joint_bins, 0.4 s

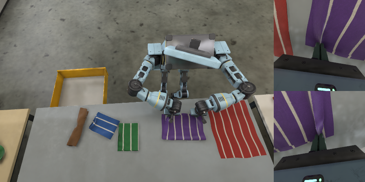R joints 136 31 -104 106 96 -85 76, 494 -139 819, -1 -10 -99, -4 -99 10, 2. L joints 132 21 -99 99 94 -89 76, 500 78 818, 0 12 -99, -2 -99 -12, 2. Torso joints 292. Base. Camera 863 -330 2000, -45 -5 -89, -1 100 -5

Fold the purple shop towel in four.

121 141 133 133 127 142 121 29 123 141 131 135 127 146 123 29 130 128 128 128
